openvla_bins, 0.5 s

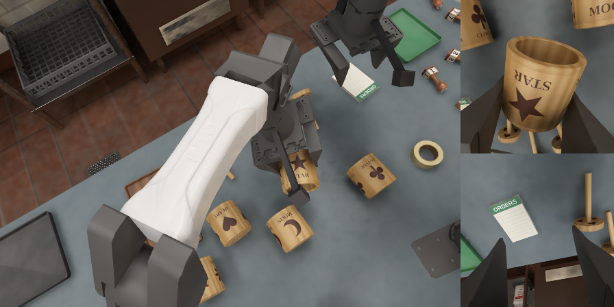R 246 -156 595, 11 31 95, -89 45 -5, 75. L 123 25 571, 45 33 83, -89 27 37, 64. Camera 643, -13 -38 -92

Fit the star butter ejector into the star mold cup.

43 158 137 137 106 101 255 93 138 118 101 112 68 182
